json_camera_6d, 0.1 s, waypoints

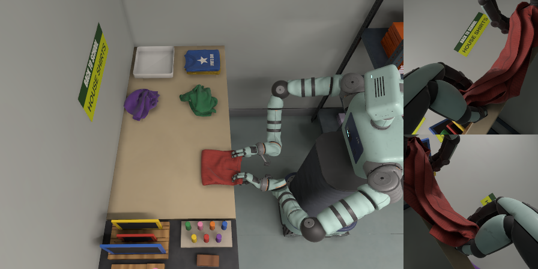R 165 108 1465, -84 29 45, -52 -19 -84, 17, tips 13 22 105, 18 53 105, 3 52 105. L 163 223 1398, -84 28 46, 52 65 55, 23, tips 13 -20 105, 17 -59 106, 4 -53 106. Base. Camera 2129, -1 -52 -86
{"right": {"position": [0.165, 0.108, 1.465], "rotation": [0.152, 0.939, -0.309, -0.515, -0.191, -0.836], "gripper": 0.017, "thumb": [0.013, 0.022, 0.105], "index": [0.018, 0.053, 0.105], "middle": [0.003, 0.052, 0.105]}, "left": {"position": [0.163, 0.223, 1.398], "rotation": [0.147, -0.704, 0.695, 0.523, 0.652, 0.549], "gripper": 0.023, "thumb": [0.013, -0.020, 0.105], "index": [0.017, -0.059, 0.106], "middle": [0.004, -0.053, 0.106]}, "base": [0.000, 0.000, 0.000]}

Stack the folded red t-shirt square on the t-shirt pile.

{"right": {"position": [0.166, 0.109, 1.467], "rotation": [0.145, 0.940, -0.308, -0.524, -0.191, -0.830], "gripper": 0.008, "thumb": [0.013, 0.027, 0.105], "index": [0.018, 0.047, 0.105], "middle": [0.003, 0.046, 0.105]}, "left": {"position": [0.163, 0.223, 1.398], "rotation": [0.154, -0.707, 0.690, 0.527, 0.650, 0.548], "gripper": 0.013, "thumb": [0.013, -0.025, 0.104], "index": [0.017, -0.052, 0.105], "middle": [0.004, -0.047, 0.105]}, "base": [0.000, 0.000, 0.000]}
